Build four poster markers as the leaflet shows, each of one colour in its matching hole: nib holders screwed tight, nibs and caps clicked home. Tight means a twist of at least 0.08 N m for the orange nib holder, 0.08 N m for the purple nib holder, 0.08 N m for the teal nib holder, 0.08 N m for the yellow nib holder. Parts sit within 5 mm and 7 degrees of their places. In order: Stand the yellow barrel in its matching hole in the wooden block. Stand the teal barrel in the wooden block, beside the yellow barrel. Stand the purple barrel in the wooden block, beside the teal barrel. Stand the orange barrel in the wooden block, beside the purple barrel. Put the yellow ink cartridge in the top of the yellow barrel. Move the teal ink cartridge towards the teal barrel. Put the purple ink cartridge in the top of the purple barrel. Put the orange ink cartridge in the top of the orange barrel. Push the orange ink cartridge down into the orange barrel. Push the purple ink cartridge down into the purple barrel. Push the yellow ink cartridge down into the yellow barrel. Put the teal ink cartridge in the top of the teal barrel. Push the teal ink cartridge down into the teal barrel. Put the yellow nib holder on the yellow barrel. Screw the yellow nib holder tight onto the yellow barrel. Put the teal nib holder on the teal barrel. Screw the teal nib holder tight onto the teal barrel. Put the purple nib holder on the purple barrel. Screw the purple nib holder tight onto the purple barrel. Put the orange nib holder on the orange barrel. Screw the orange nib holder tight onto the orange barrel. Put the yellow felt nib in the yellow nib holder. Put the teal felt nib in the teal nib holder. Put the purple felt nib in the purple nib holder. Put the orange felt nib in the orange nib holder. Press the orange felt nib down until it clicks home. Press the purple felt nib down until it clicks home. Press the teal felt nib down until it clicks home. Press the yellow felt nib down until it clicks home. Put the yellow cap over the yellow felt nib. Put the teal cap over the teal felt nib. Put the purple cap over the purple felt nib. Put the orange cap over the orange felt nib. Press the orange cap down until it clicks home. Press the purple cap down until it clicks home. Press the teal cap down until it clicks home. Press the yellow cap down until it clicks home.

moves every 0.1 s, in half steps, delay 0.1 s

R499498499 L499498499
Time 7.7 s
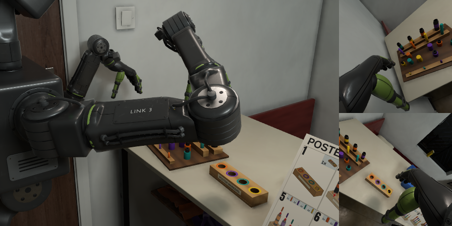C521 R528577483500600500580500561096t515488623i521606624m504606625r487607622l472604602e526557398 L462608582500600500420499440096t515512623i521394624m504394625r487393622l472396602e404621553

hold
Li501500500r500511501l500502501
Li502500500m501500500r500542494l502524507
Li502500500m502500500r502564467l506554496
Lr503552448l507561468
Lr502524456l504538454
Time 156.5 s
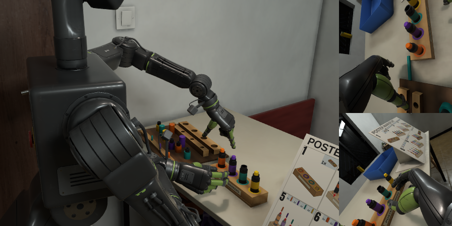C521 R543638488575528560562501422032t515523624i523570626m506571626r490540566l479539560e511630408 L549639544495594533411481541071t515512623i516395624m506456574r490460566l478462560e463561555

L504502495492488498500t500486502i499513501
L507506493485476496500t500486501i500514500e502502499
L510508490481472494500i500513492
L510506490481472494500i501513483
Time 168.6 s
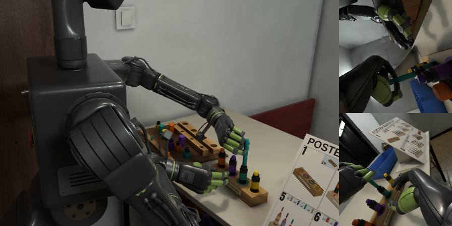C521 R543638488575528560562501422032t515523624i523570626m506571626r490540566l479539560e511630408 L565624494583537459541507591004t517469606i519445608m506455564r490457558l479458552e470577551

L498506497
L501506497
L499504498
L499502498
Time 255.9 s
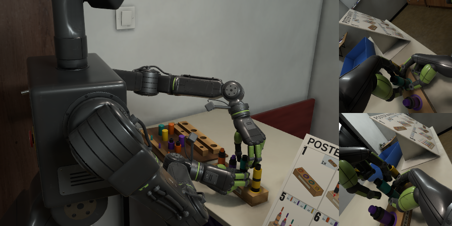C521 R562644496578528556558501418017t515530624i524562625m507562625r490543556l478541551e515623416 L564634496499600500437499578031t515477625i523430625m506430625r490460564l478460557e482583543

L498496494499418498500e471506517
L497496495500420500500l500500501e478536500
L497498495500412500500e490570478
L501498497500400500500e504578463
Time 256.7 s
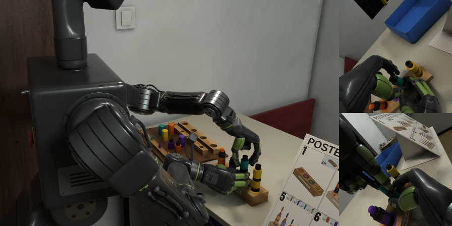C521 R562644496578528556558501418017t515530625i524562625m507562625r490543556l478541551e515623416 L564634495500600499413500450027t515474625i523432625m506432625r490460566l479461560e485600533

L499498496501422502500t500495500i500504500m500504500
Lt500495500i500504500m500500501
L496500498502492503500t500498500i500504500
Lt500501500i500505500
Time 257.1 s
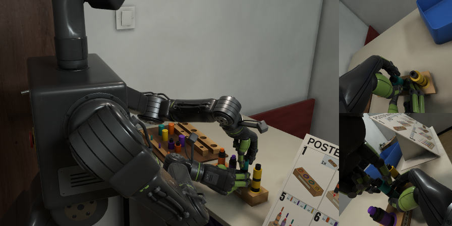C521 R562644496578528556558501418017t515530624i524562625m507562625r490543556l478541551e515623416 L564634495500600500436500424020t515470625i524436626m507433626r490460566l479461560e491602525

Lt500494498i500502499m500505498
L499498498500502500500t501487496i499504498m500508497r500500497l500500498
L499500498500534500500t501486496i499504498l501500497
L499500498500576500500r500500497e455484558
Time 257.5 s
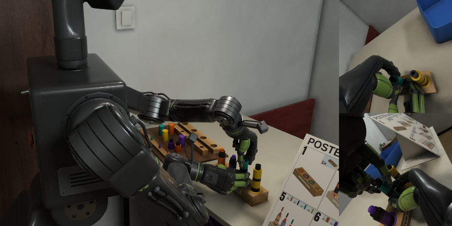C521 R562644496578528556558501418017t515530625i524562625m507562625r490543556l478541551e515623416 L564634495499600500429499430018t515468624i524437625m507434625r490460564l479461558e489602527

L494500499500602500500t501487496i499506498r500500497l501499497
L494500499500612500500t501485495i499507498m499508497r500500497
L497500499500612500500t501484495m499509497r500500497l500500498
L499500498499610498500i499507498r500500497l500500498e471444549
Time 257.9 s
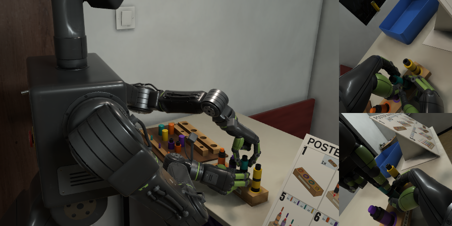C521 R562644496578528556558501418017t515530624i524562625m507562625r490543556l478541551e514623416 L563634495498600500400498501017t516468624i523437625m506434625r490460561l479460555e478596540

L499498498499602498500l500500498e492422542
L498498501499590498500r500499497l500499498e504436524
L500498500497582499500
L501498502498584501500
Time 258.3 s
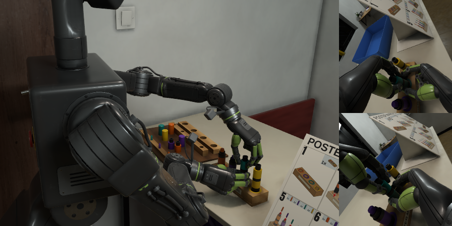C521 R562644496578528556558501418017t515530624i524562625m507562625r490543556l478541551e515623416 L563634496499600500423499564017t516468624i523438625m506435625r490460557l479460552e479585545

L500498500500588500500t500484495r499499499l500499499
L502498499499594498500
L502498499500602500500
L501500497500608500500r500498499l500499499
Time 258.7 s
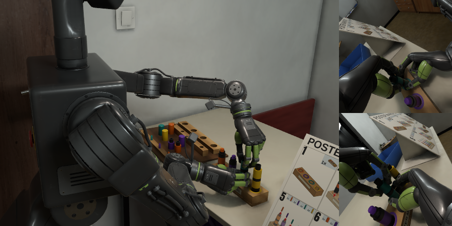C521 R562644496579528555558501418017t515530625i524562625m507562625r490543556l478541551e515623416 L563634497499600500481500598017t516468624i524438625m506435625r490459557l478459552e490585536

L501500497500610500500
L501498497500594500500t500490497i499504499m500505498r500499500
L499498496503554501500t500498500i500501500m500501500r500501501l500501501
L498498497t500502500i500498500m500498500
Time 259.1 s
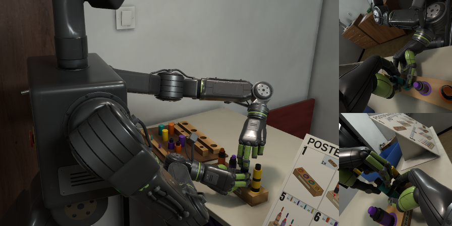C521 R563644495579528555557501418017t516530625i524562625m507561625r490543556l478541551e515623416 L564634496499600499542501591018t516469624i524437625m506435625r490458556l478458551e505580519

L497498499503494501500t500503500i500496500m500496500e498494504
L497498499500470500500t499504500i500495500m500495500e481502532
L499498498500434500500m500497500
L498498497500404500500i500499500
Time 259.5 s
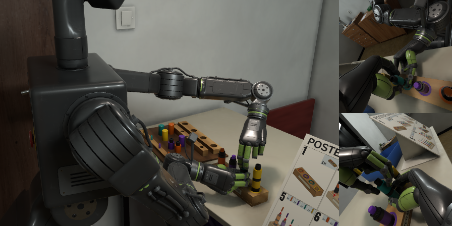C521 R562644496578528556558501418017t515530625i524562625m507562625r490543556l478541551e514623417 L564634496499600500520500598027t516473624i524432625m506430626r490458557l478459552e500581526

L498496497500392500500t500503500i500499500r500501504l501500501
L496496498500394500500l501503503e420510571
L498496497500402500500t499502500i500499500l501502505
L497496495499408498500r500500502l500500504
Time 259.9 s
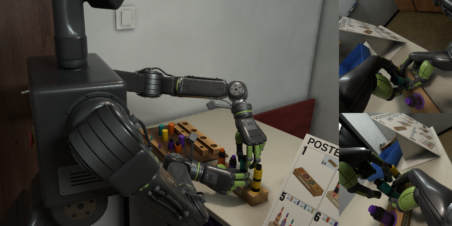C521 R562644496578528556558501418017t515530624i524562625m507562625r490543556l478541551e515623416 L564634496498600500447499585030t516476624i524431625m506430625r490460561l479461555e484584542

L497498495499414498500i500499500r500500502l501500503
L497498495499418498500r500500502l500500502e473512514
L498498494500418500500r500500502l500500502e484544494
L499498496500410500500r500500502l500500502e495574472
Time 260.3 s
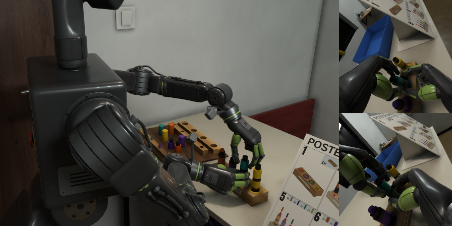C521 R562644496578528556558501418017t515530624i524562625m507562625r490543556l478541551e515623416 L563635496499600499408499538031t515476625i524430625m506430625r490460563l478461558e477587545

L501498497500398500500r500500502e510574457
L499498498500392500500r500500502
L501498497503390501500t500494500i500504500m500505500
L501498497503390501500
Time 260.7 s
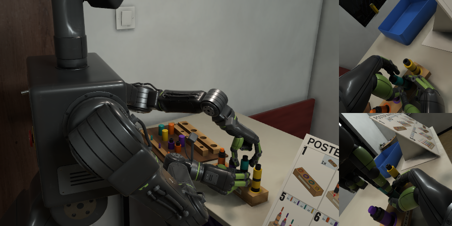C521 R562644496578527556558501418017t515530624i524562625m507562625r490543556l478541551e515623416 L563634495500600499407499463029t515475625i524431625m506431625r490460565l478461560e482599535

L499498496501396502500i500504500m500505500
L498498497501434502500t500495500i500504500m500506500
Li500504501m500501500
Rt504530488i497486494m499484492 L497500499501496502500t500500499i500504500
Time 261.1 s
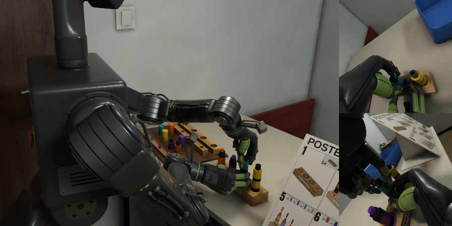C521 R562644496578527556558501418017t515530624i524562625m507562625r490543556l478541551e514623417 L564634495500600500435500424020t515470625i524436625m506434626r490460566l478461560e490603525

Lt500498499i500501500m500503499
L498500497501506502500t501492498i499502499m500507498l500500499
L498500497501546502500t501486497i499504498m500508497r500500497l501500497e477488537
L498500497501588502500t501485496i499505498m500508497
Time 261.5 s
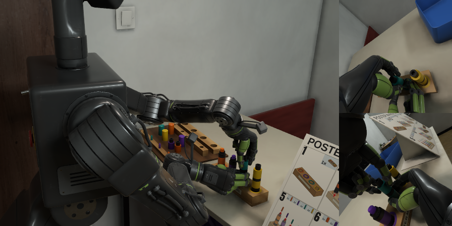C521 R562644496578528556558501418017t516529625i522562625m508561625r490543556l478541551e514623416 L564634495499600500425500433018t516469624i524437625m506435626r490460565l479461558e488602528

L496500501500606500500i499506498m500508497r500500497
L496500501500610500500t500485495i499507498m500509496r500500497l501499497
L497500499498610501500t500483495m500510496e456462552
L498500497497608499500i499508498m500511496r500500497e477436547
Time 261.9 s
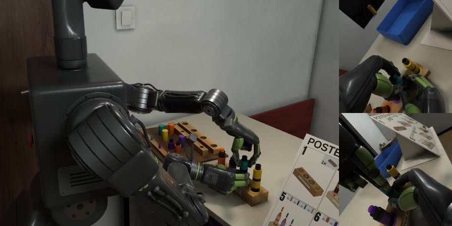C521 R562644496578528555558501418017t516529625i522562625m508561625r490543556l478541551e515623416 L563635495498600500400498506017t516468624i524437625m506435625r490460561l479460555e478596540

L499498498499598498500r500500497l500500498e496426537
L500498500499588498500t500483494i499507498l500500498e511444517
L500498500497584499500
L500498500497584499500t500482494r500499498l500499498
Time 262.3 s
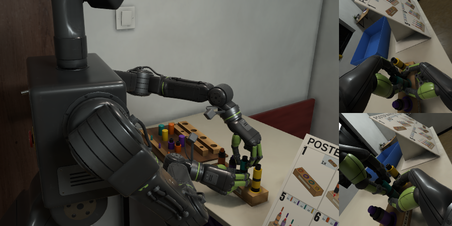C521 R562644496578528556558501418017t516530625i522562625m508561625r490543556l478541551e515623416 L563635496499600500426499568017t516468624i524438625m506435626r490460558l479460553e479584544

L500498500500588500500
Rt502530488i499487496 L502498499500596500500
L501498497500606500500r499499499l500499499
L501500497499612498500
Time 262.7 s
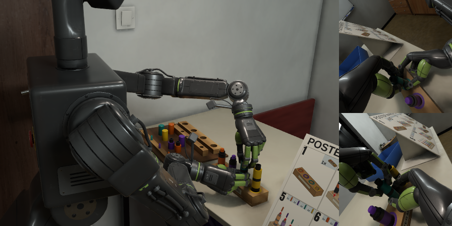C521 R562644496579528555558501418017t516530625i523562625m508561625r490543556l478541551e515623416 L563635496499600500488500599017t516468624i524438625m506435626r490459557l479459551e492585534

L501500497500610500500t499484495i499506498m499509497
L501498497500580500500t500493498i499503499m500504499
L498498497502538499500t500501500i500499500m500499500r501501500l500501500
L496498498503506501500t500503500i500497500m500497500
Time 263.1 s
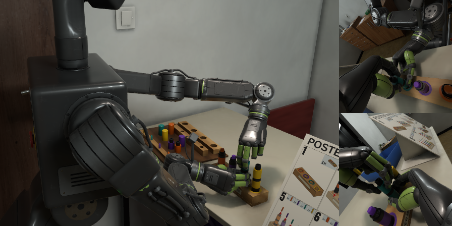C521 R563644495578528556558501418017t516530625i523562625m508561625r490543556l478541551e515623416 L564634496499600499543501590018t516470624i524437625m506435626r490458556l478458551e505580519

L497498499503490501500t500504500i500496500m500495500
L499498498502460499500t499506500i500493500m500494500r500501502l500500502e475506541
L502498499502426499500t499506499i500495500m500497499r499499505l501501503
L500498500500408500500t499504500m500500499r499501505l501502506
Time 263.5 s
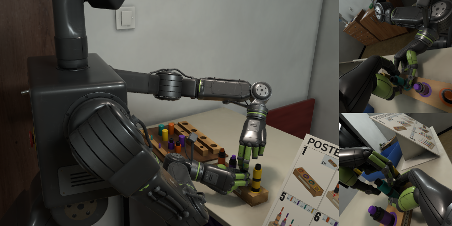C521 R562644496578528556558501418017t516530625i523562625m508562625r490543556l478541551e514623417 L564635496499600500516500599031t516476624i524431625m506429626r491460558l478459552e499582527

L497498499500402500500t499501500l501501505
L496496498500404500500r500499504e426508565
L497496495499406498500r500499504l500500502
L497496495499410498500t500499500l500500502
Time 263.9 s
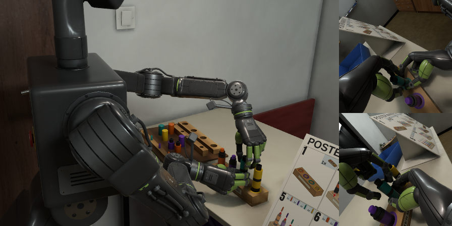C521 R562644496578527556558501418017t516530624i523562625m508562625r490543556l478541551e515623416 L564635496499600500448499585032t515477624i524430625m506430625r490459564l479461557e484584541

L497498495499416498500
L498496494500418500500r500501501l500500501e472518512
L498498494500414500500e482556491
L498498497500408500500e494558480
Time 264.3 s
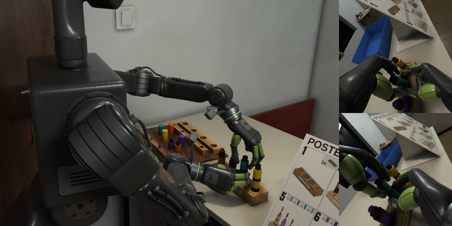C521 R562644496578528556558501418017t516530625i523562625m508562625r490543556l478541551e515623416 L563635496499600500408499539031t515476624i524430625m506430625r490460566l478461559e477589544

L499498498500404500500
L502496499500402500500t500495500i500504500m500505500
L502498496500402500500
L501498497502410499500i500504500
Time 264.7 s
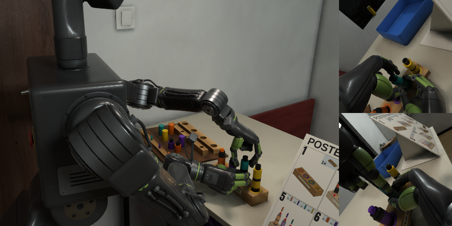C521 R562644496578528556558501418017t516530625i523562625m508562625r490543556l478541551e515623416 L563634495500600499405499470025t515473624i524433625m506433625r490460566l478461559e482597537

L498500497503444501500t500496500i500504500m500505500
Lt500496500i500504500m500499500
L497498499t500499500i500504500m500499500
Lt500501500i500505500
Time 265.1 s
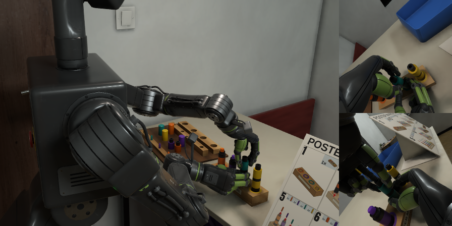C521 R562644496578528556558501418017t515530625i523562625m508562625r490543556l478541551e514623416 L563635495500600500415500448021t515471625i524436625m506433626r490460566l478461559e485599533

Lt500495499i499502500m500505499
Lt501488497i499504499m500507498r500500497l501500498
L499500498500524500500t501489497i499502498
L499500498500562500500t501489497i499504498m500506498r500500497l501499497
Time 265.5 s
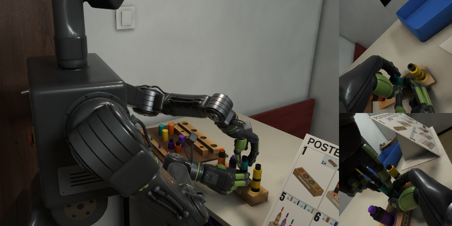C521 R562644496578528556558501418017t515530625i523562625m508562625r490543556l478541551e515623416 L564635495500600500411500454018t516469624i524437625m506435625r490460564l479461558e484598534

L497500499500586500500t500488496i499505498m500507497r500500497
L497500499500594500500t500486496i499507498m500508497r500500497l500500498
L497500499500596500500t500485495i499508498m499509497r500500497l500500498
L499500498500594500500t500483494m499510496r500500497l500500498e489468522
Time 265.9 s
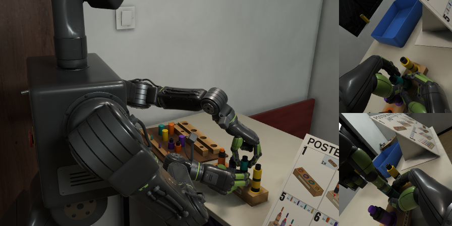C521 R562644496578528556558501418017t515530624i523562625m508562625r490543556l478541551e515623416 L563635496499600500402499518017t516469624i524438625m506435625r490460561l479460555e477593542

L499498498500590500500t501482494i498508498l500499498
L500498500498586501500r500499497l500499498
L500498500497588499500t500482494l500499498
L502498499499592498500
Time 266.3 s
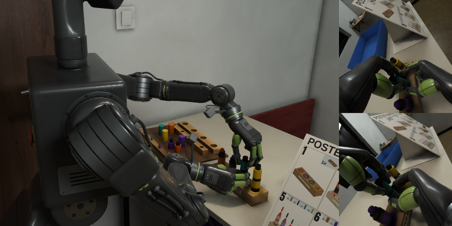C521 R562644496578528555558501418017t516530625i523562625m508561625r490543556l478541551e514623416 L563635496499600500433499574017t518468624i523437625m505436625r490459557l478459552e480589542

L501498497499586498500
L499498496500564500500t496482494i499510497r500498499l500499499
L498498497500538500500m501507498
L498498497502516499500
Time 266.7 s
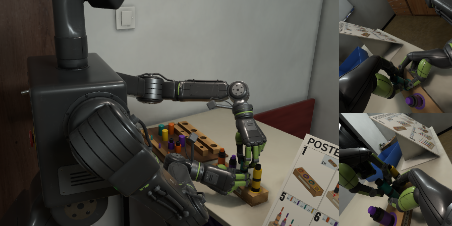C521 R562644496579528555557501418017t516529625i523562625m508561624r490543556l478541551e514623417 L564635496499600499474500597016t520469624i523437625m505437625r490458556l478458551e489589536

Lt493482494r499499499
L498498497500502500500
hold
Lt492482493
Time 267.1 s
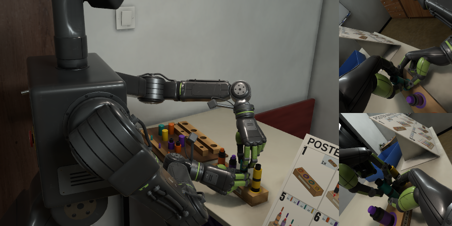C521 R562644496579528555557501418017t516529625i523562625m508561624r490543556l478541551e514623417 L563635496499600499476501597017t519469624i523437625m506437625r490457556l478458551e489588535

L501498497502506499500
L499498498502518499500
L499498498500524500500
Lt491482494
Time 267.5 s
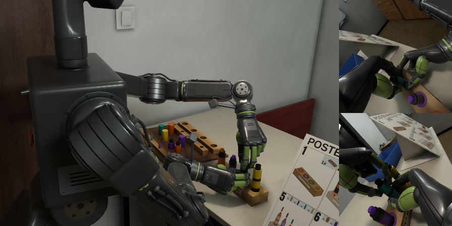C521 R562644496579528555557501418017t516529625i523562625m508561624r490543556l478541551e514623417 L564635496499600499486500599017t518469624i523437626m506437625r490457556l478458551e491588533

L498498497500506500500
hold
hold
L501498497500488500500t495489496i500506498m500504498e494496509
